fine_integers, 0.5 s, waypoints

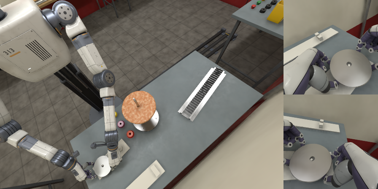R 574 -185 751, 10 41 -91, 97 -26 0, 31, tips 13 15 124, 15 79 126, 6 43 74, -10 40 66, -22 39 60. L 602 -76 751, -11 -40 -91, -97 26 0, 32, tips 13 -15 124, 15 -79 125, 7 -44 74, -10 -40 66, -21 -39 59. Base. Camera 796 190 1634, -45 17 -87, 59 80 -15
57399,-18502,75055,-22459,-17274,-4919,3129,1347,1461,12440,1467,7857,12583,598,4323,7436,-992,4027,6606,-2162,3936,5976,60235,-7570,75130,16913,-22008,3710,3174,1347,-1474,12422,1452,-7914,12510,660,-4381,7385,-964,-3996,6608,-2135,-3866,5941,0,0,0

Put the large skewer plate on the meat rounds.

57435,-18135,77327,-22426,-17273,-4975,2998,1647,1561,12440,1474,7826,12587,596,4323,7465,-1006,4040,6575,-2143,3935,6001,60126,-7920,77383,16888,-22014,3753,3029,1744,-1535,12394,1552,-7814,12610,661,-4389,7384,-970,-4024,6594,-2115,-3867,5942,1,17,-2
